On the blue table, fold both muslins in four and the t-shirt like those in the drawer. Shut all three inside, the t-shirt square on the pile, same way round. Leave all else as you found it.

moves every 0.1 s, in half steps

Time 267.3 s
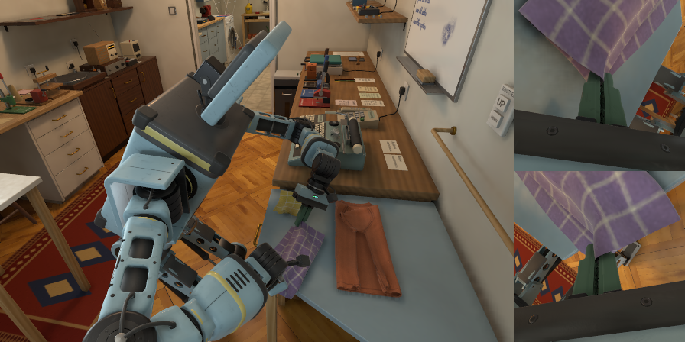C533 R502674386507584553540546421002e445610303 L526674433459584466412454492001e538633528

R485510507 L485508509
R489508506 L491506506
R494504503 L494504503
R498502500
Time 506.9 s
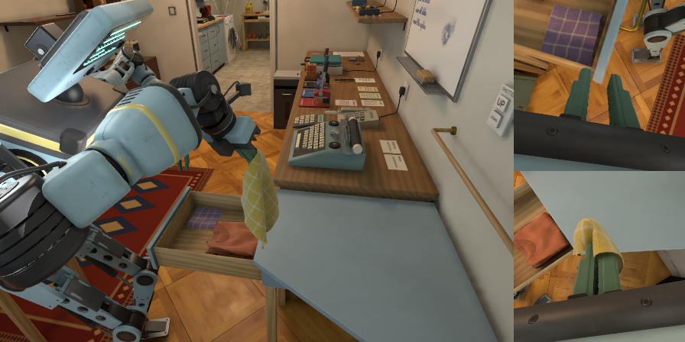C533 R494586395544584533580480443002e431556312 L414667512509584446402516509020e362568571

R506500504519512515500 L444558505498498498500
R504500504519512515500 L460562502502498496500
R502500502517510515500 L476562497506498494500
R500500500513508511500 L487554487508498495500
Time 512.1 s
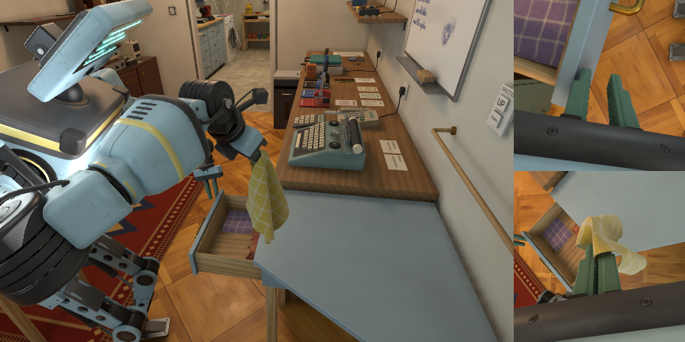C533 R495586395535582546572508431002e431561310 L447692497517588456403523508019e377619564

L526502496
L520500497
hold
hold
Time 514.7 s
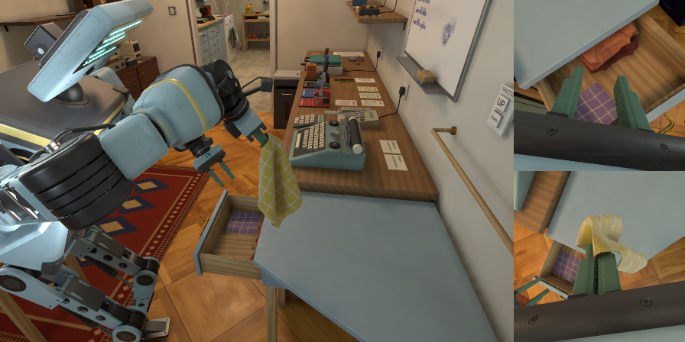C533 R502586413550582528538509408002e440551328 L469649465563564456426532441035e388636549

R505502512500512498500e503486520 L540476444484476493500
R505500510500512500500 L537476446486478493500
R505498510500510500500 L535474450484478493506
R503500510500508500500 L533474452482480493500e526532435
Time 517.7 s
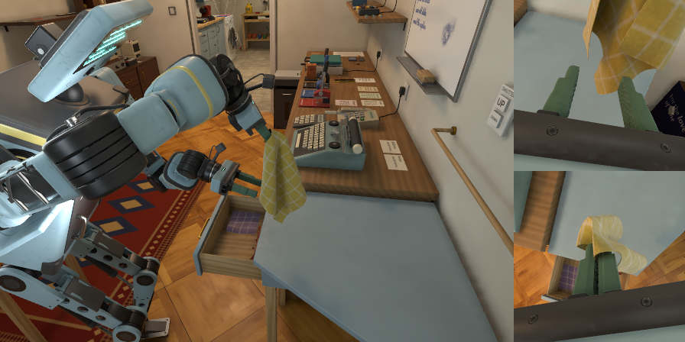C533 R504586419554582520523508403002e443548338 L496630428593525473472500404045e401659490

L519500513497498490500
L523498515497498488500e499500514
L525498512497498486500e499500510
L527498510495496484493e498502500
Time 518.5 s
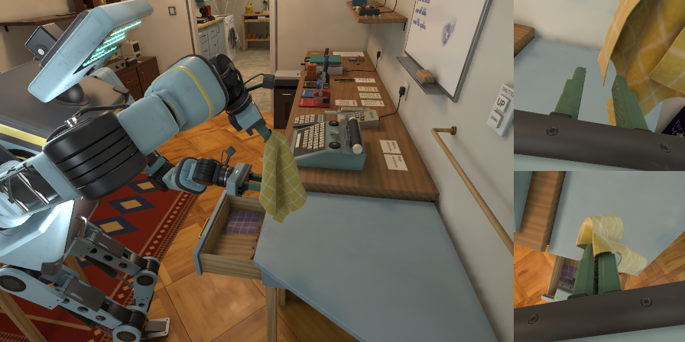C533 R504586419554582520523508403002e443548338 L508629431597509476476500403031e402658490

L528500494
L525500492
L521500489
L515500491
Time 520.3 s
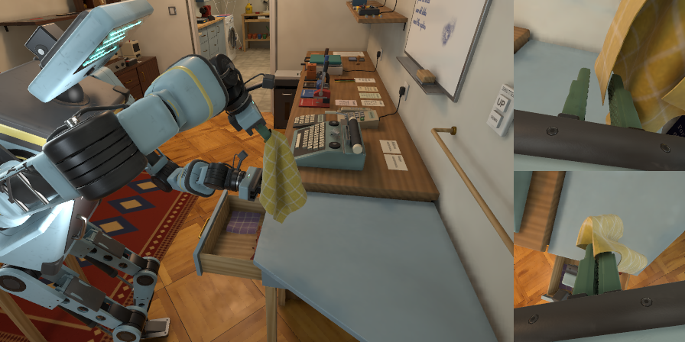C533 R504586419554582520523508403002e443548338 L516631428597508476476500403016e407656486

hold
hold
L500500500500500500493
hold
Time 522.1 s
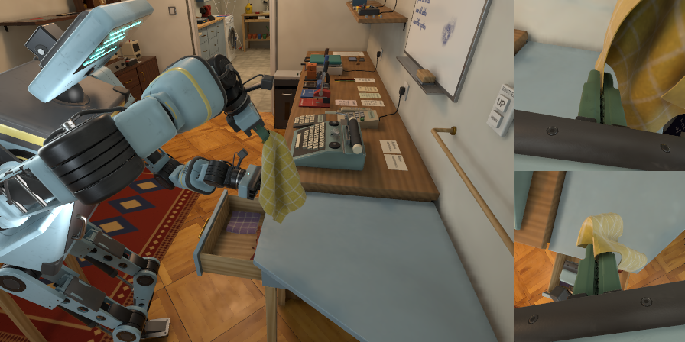C533 R503586418553582522524510403002e442548336 L515630428596510472472505404001e409654490

R483502487506498504500 L494494504516514501500
R483502487506498506500 L494492504518516501500
R481502487506496506500 L494492504518516501500
R481500487506496504500e488500473 L492492503518516499500
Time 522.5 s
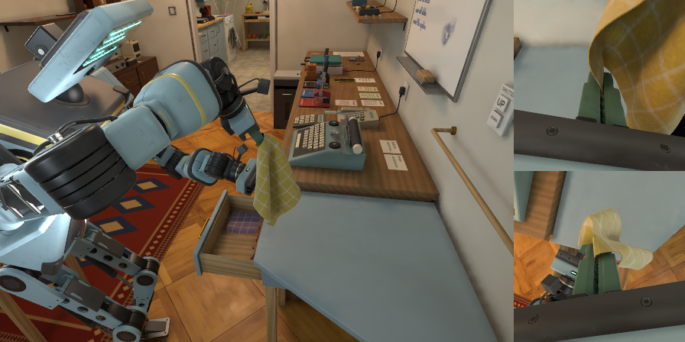C533 R499587415549583526525515404002e441550330 L514628429592515464461517409001e414650501

R481502487504496506500 L492490503518516499500
R481500487504496506500 L492490503518516501500
R481504487506498506500 L492492501518516501500
R483502487506498504500 L492492503518516501500
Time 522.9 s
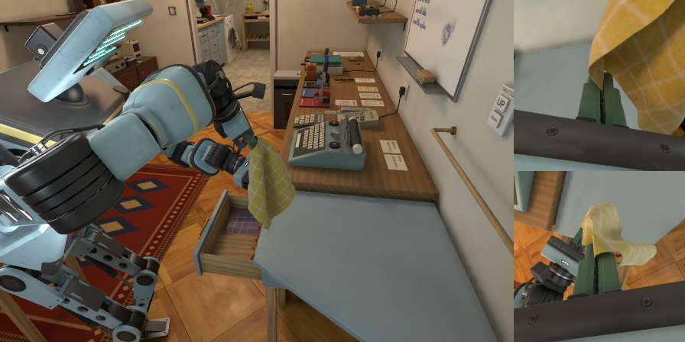C533 R495587412545584531527520406002e438551325 L512626429587520455451529418001e419643510

R481504487506496504500 L490492503518516501500
R481504489506496506500 L490490503518516499500
R481504489506496506500 L490490503518516499500
R481506489506496506500 L490490501518516501500
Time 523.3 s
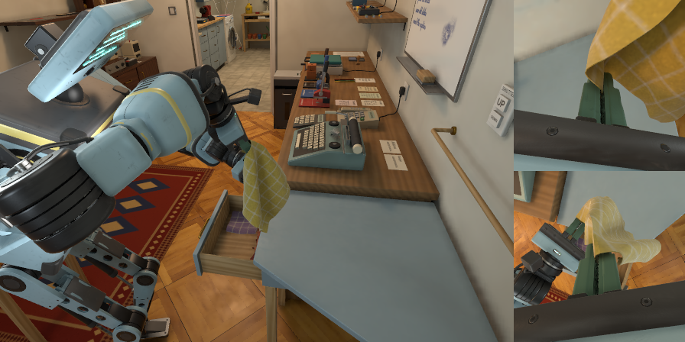C533 R490588409540584535529525408002e436553320 L510624430581527448442540429001e423635518

R481508487506498504500 L490492501520516501500
R479508487506498504500 L490492503520516501500e520452531
R479506487506496506500 L488492503518516501500e516454529
R481506489504496506500 L488492501518516501500e515458523
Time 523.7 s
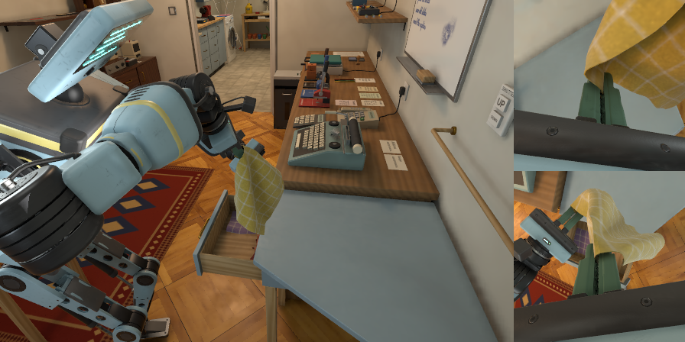C533 R486589406536584540530530409002e434556315 L507622431575535444434549443001e428626525

R481508491506496506500 L488492501518516501500e515458519
R479508491506496504500 L488492503518516501500e513460519
R479508489506496504500 L486492503518516499500e511462517
R479510489506498506500 L484492501518516499500
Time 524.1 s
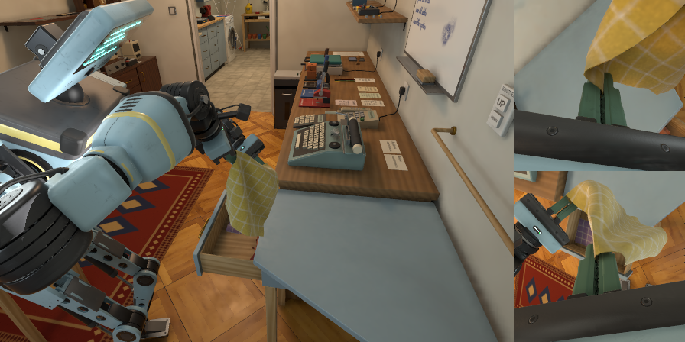C533 R481591404532584544531535412002e431559311 L504621431568543440428556459001e430617529

R479510489506498506500 L486492501518514501500
R479510489504496506500 L486494501518514501500
R477512491506496504500 L484494503518516501500
R477512491506496504500 L484494503518516501500
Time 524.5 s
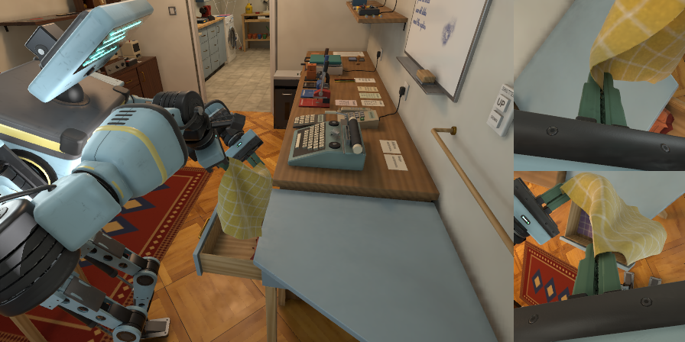C533 R476594402528583548532540414002e429562306 L501619432561552440424561475001e432610531

R479512491506496506500 L484492501518516499500
R477512491506496506500e483504483 L484494501518516499500
R477514491506498504500e481506481 L482496501518516501500
R477514491506496504500 L482494501520516501500
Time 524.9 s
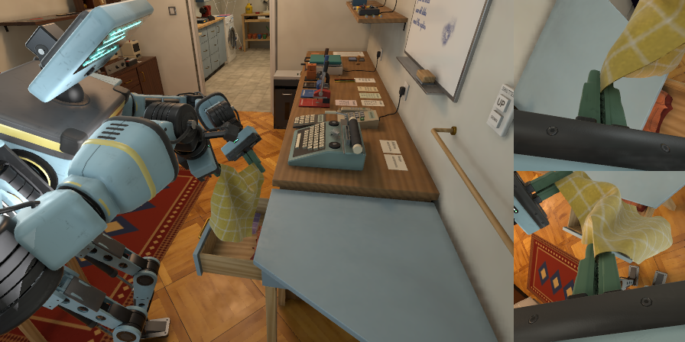C533 R471596400523582553532545416002e425564302 L497618432554560440423563493001e434603532

R477514491504496506500 L482494501520514501500
R476514493504496506500 L482496501518514501500
R474516492506496506500 L480496501518516501500
R474516492506496504500 L480494501518516501500
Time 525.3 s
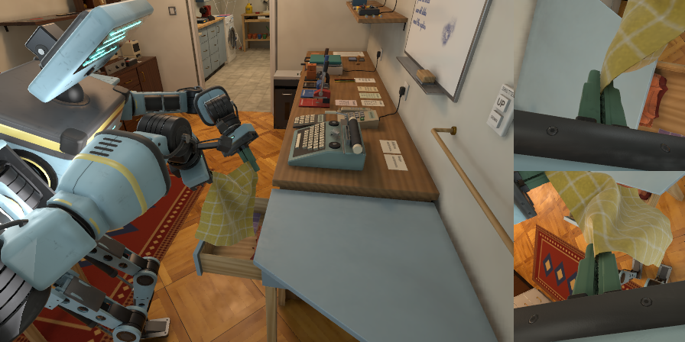C533 R466600398518581556533549419002e422567299 L493617432547568444423562511001e436598531

R477516491506498504500 L480494501518516499500
R475516490506498506500 L480496503518516499500
R474516492506496506500 L478498503518516501500
R476516495506496504500 L478496501518514501500
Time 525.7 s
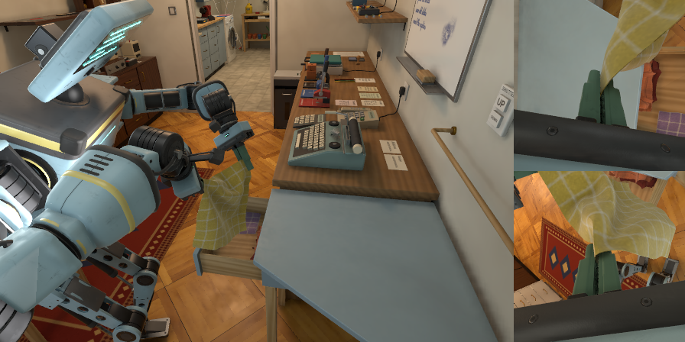C533 R460603396514579560532554422002e418571295 L488616433540576449425560529001e437593530

R476518493506496504500 L480496501518514501500
R474518492506496506500 L478494501520516501500
R474518492506496506500 L478496501520516501500
R474518492504498504500 L478496499518516499500
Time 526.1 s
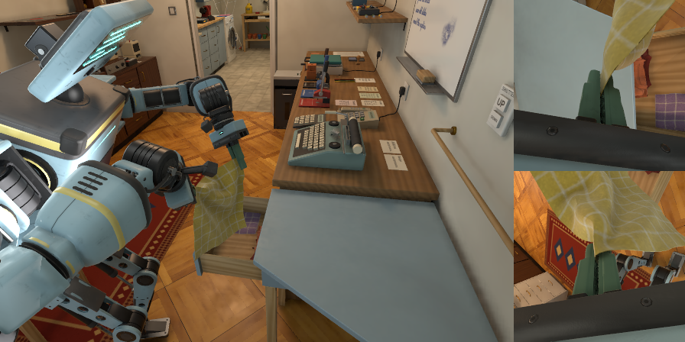C533 R455607395509576564532558426002e414574292 L483615433535583456429554546001e439588527

R474518494504498506500 L478496499518516499500
R474518494506496506500 L476496499518514501500
R478518495506496504500 L478496501516514501500
R480518495504496504500 L480498501516514501500e505476490
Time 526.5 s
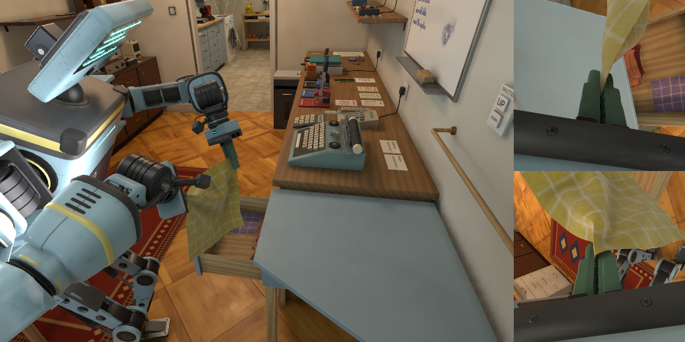C533 R449611393504574567532562428002e410577289 L478614433530588463436547560001e440584524

R482514497504498504500 L482498499514510501500
R486510497 L488498499508506500500
L494500500504504500500
hold
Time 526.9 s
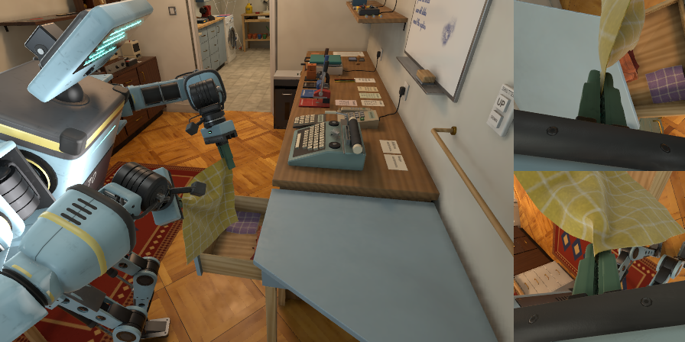C533 R446614393503573568531564430002e407579288 L475614433528591468439542567001e441581523

hold
L500500500
R500500500
hold
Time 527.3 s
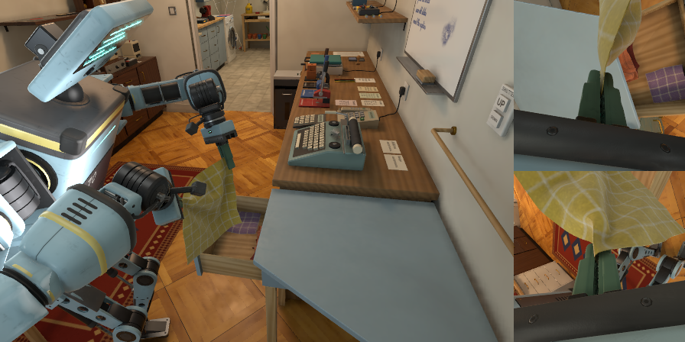C533 R446614393503573568531564430002e407579288 L475614433528591468439542567001e441581523

hold
hold
hold
hold
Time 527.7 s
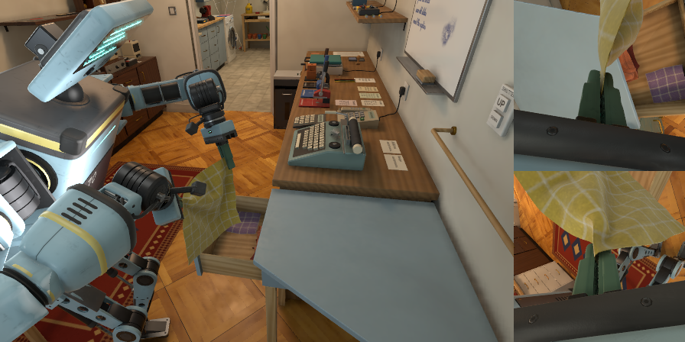C533 R446614393503573568531564430002e407579288 L475614433528591468439542567001e441581523

hold
hold
hold
hold
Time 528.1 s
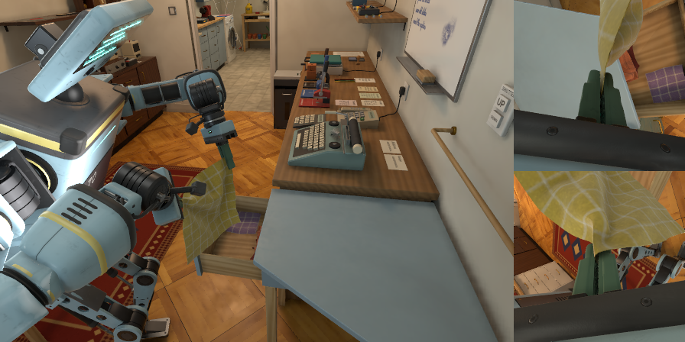C533 R446614393503573568531564430002e407579288 L475614433528591468439542567001e441581523

hold
hold
hold
B502500500
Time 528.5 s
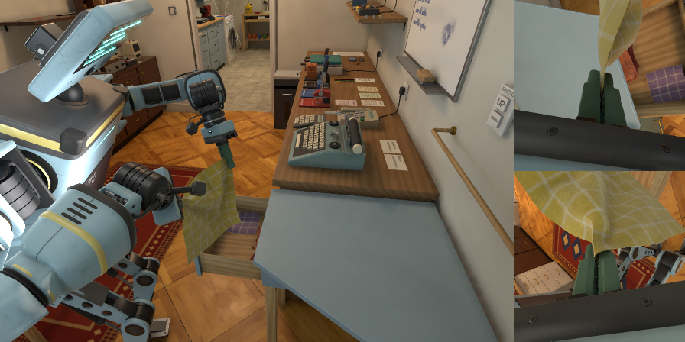C533 R446614393503573568531564430002e407579288 L475614433528591468439542567001e441581523

B509498503
B522496507
B537494511
R510504499502498502500 B548493513
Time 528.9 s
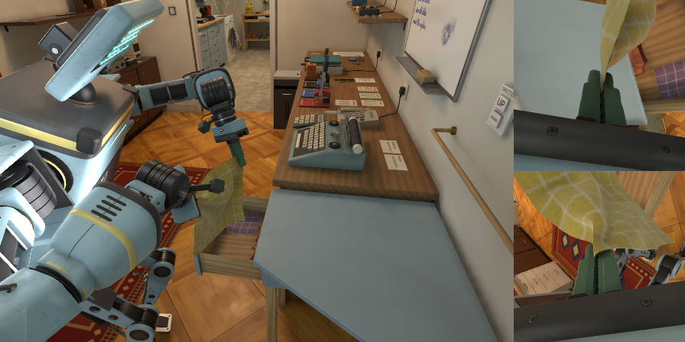C533 R458613394501573568533564431002e419579288 L486613434529590469438543566001e448581523

B555492515
B556491516
B552492515
B545493513
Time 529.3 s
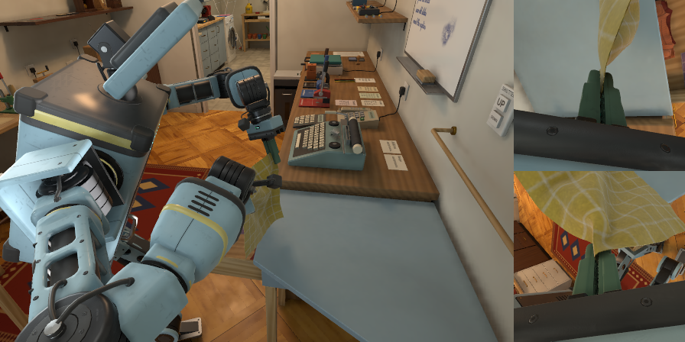C533 R485614397497573568536565433002e450579289 L511614438530591470435542563001e468581526

B533495510
B519497506
hold
hold
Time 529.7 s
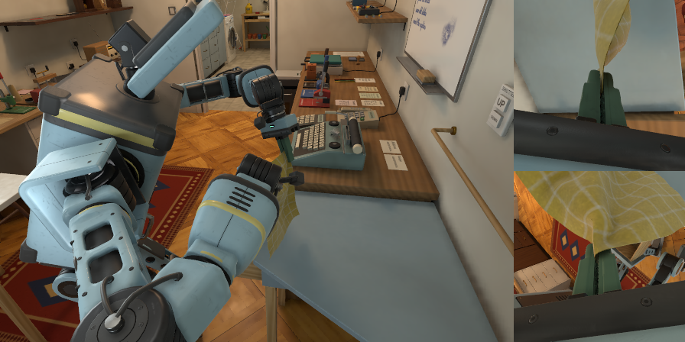C533 R493614398496573568537565433002e463579290 L518614440530591471434542562001e476581527

hold
hold
hold
hold
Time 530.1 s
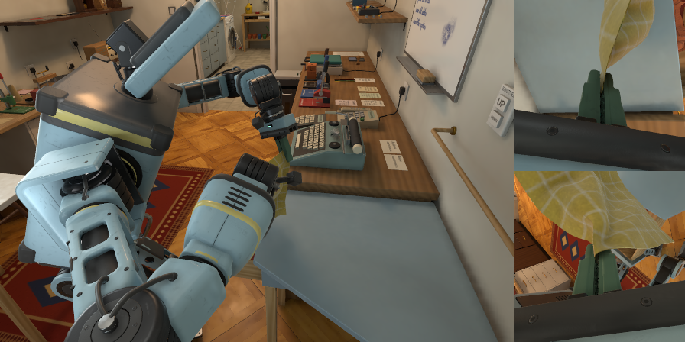C533 R492614398496573568537565433002e462579290 L517614440531591471434542562001e476581527

hold
hold
hold
hold
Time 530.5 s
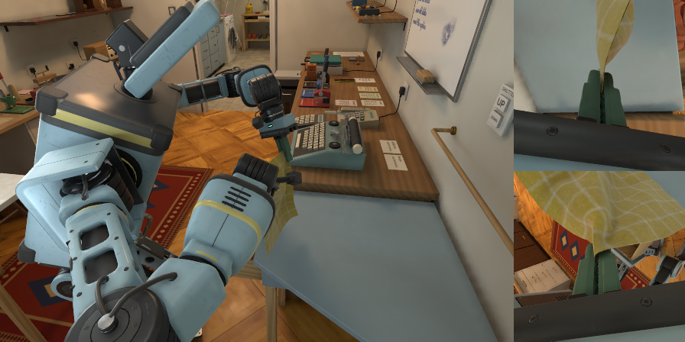C533 R492614398496573568537565433002e462579290 L517614440531591471434542562001e476581527

hold
hold
hold
hold
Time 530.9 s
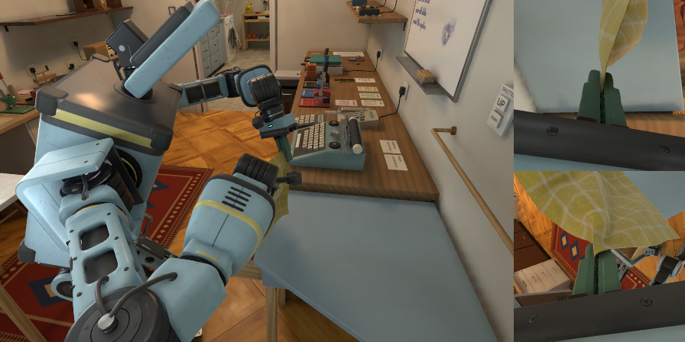C533 R492614398496573568537565433002e462579290 L517614440531591471434542562001e476581527

hold
hold
hold
hold
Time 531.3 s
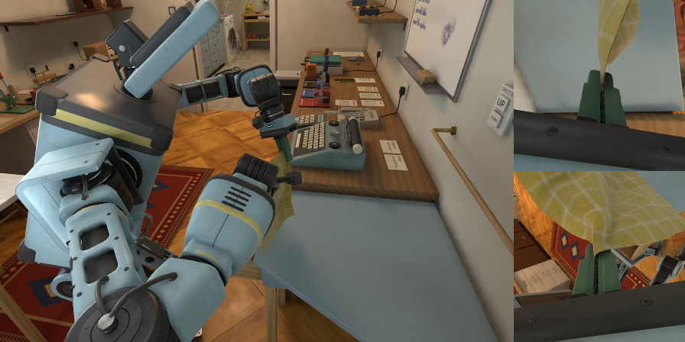C533 R492614398496573568537565433002e462579290 L517614440531591471434542562001e476581527

hold
hold
hold
hold
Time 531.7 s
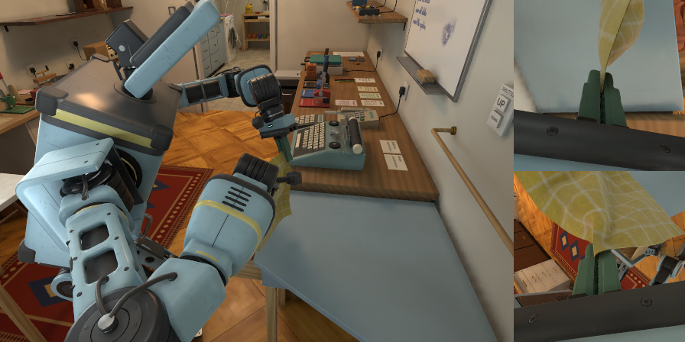C533 R492614398496573568537565433002e462579290 L517614440531591471434542562001e476581527

hold
hold
hold
hold
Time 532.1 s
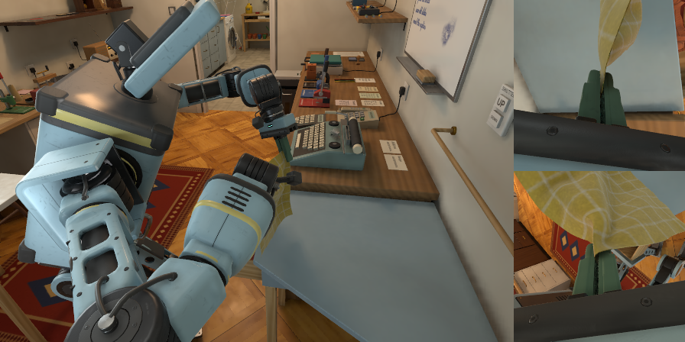C533 R492614398496573568537565433002e462579290 L517614440531591471434542562001e476581527

hold
hold
hold
hold
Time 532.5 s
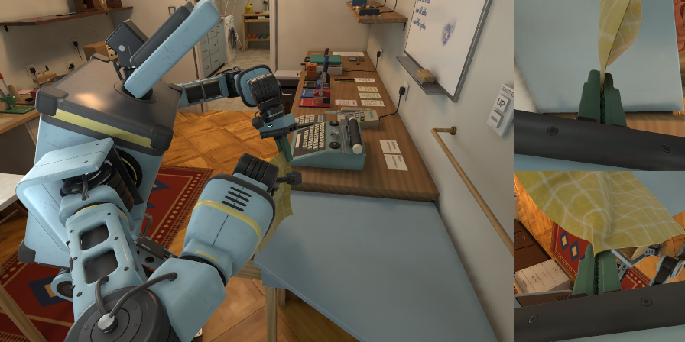C533 R492614398496573568537565433002e462579290 L517614440531591471434542562001e476581527

hold
hold
hold
hold
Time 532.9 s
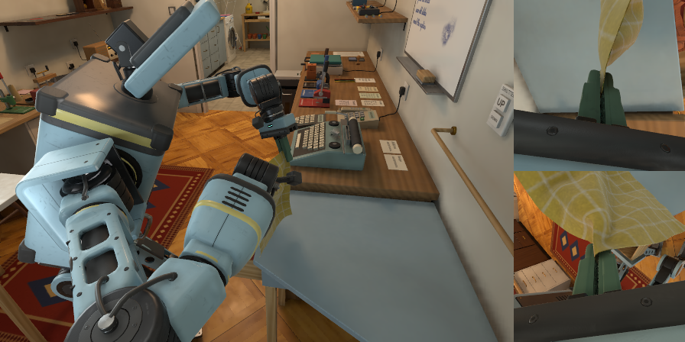C533 R492614398496573568537565433002e462579290 L517614440531591471434542562001e476581527

hold
hold
hold
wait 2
R496506501 L495506503
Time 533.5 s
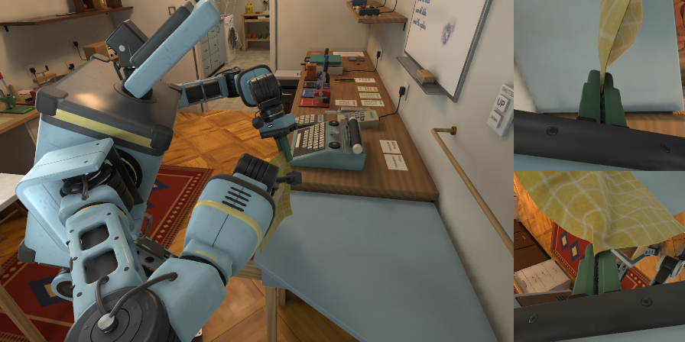C533 R492614398496573568537565433002e462579290 L517614440531591471434542562001e476581527

R489512504 L491512507
R483516506 L488518510502500502500
R481522505 L486522512504500503500
R483526506 L486526512504500503500
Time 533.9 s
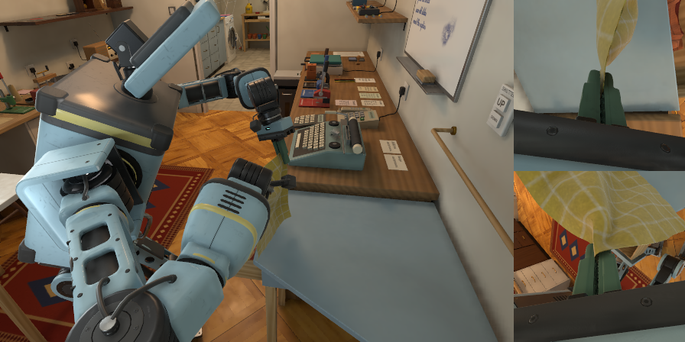C533 R489617399496573568537564433002e462580290 L515617442530591472433541562001e475583529

R485528504 L488528510502500502500
R487530504 L491530509501500504500
R490530502 L493532507503500505500
R494532501 L495532503506500503500
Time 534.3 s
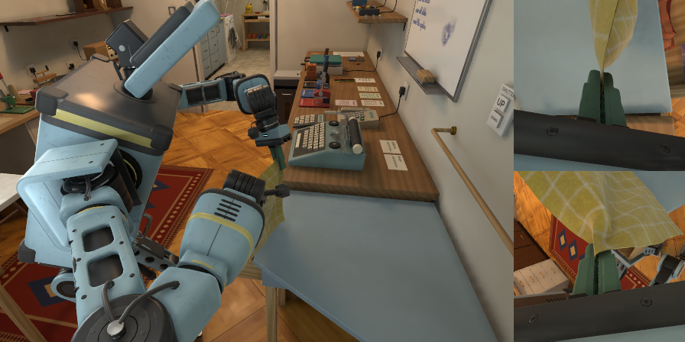C533 R486624400496573568537564433002e462582290 L513624444528592474432538563001e474586531

R498532498 L500532500505500505500
R503534496 L502534498505500507500
R505534495 L506534499507500507500
R507526493 L510526498507500505500
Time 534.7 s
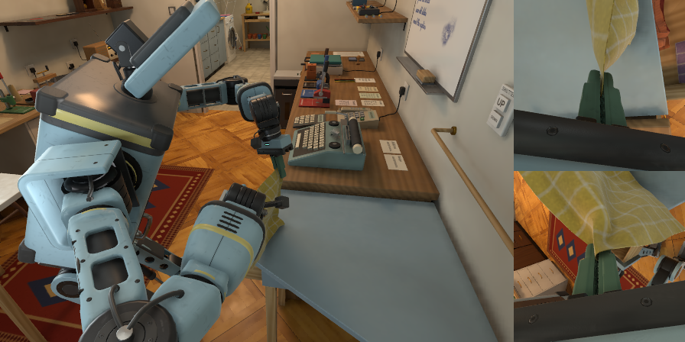C533 R486631399496573568537565433002e461585290 L513631444524595478431532565001e475589528

R512518490 L515518494505500505500
R520512487 L522512489505500505500
R527510484 L527510484505500505500
R531510482 L529508482505500505500
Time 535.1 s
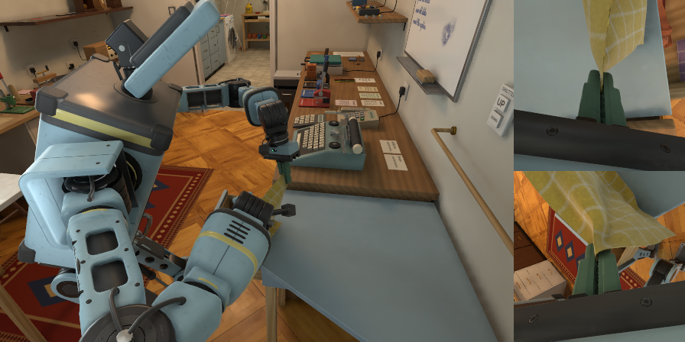C533 R490635396496573568537565433002e461586289 L518635442520596482430527566001e478589522

R531510482 L529508482503500505500
R529510482 L529510484504500503500
R527510484 L526512486502500502500
R524512485 L524512485502500502500e510496473
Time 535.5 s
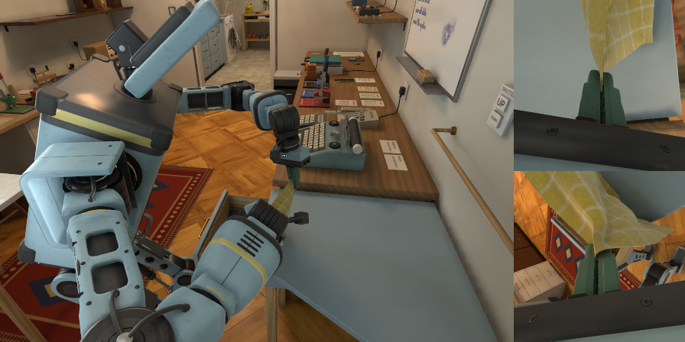C533 R497637393496573568537565434002e460587289 L524637438517597484429523567001e481590515

R520512487 L522512487502500502500
R516510488 L518508489
R513506492 L511506494502500500500
L507502497
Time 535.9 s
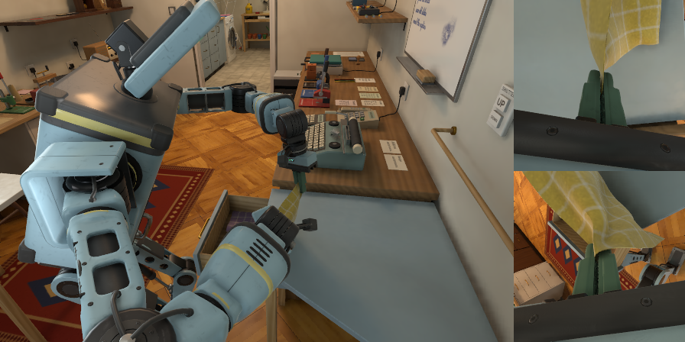C533 R501639390496573568537565434002e460587289 L528639435516598486429521567001e482590511

R502502500
hold
R500500500
hold
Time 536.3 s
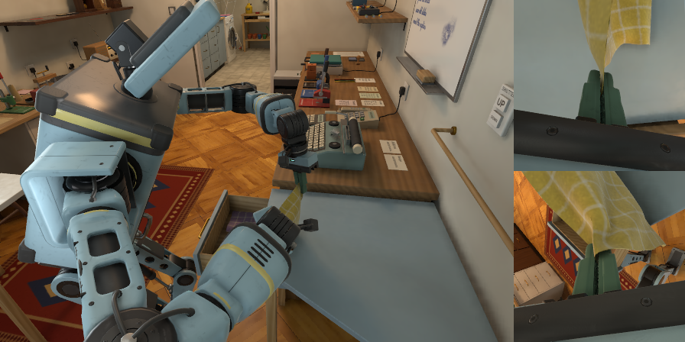C533 R501639390496573568537565433002e461587289 L528639435516598486429521567001e482590510

hold
R498500500
L500500502
R498500500
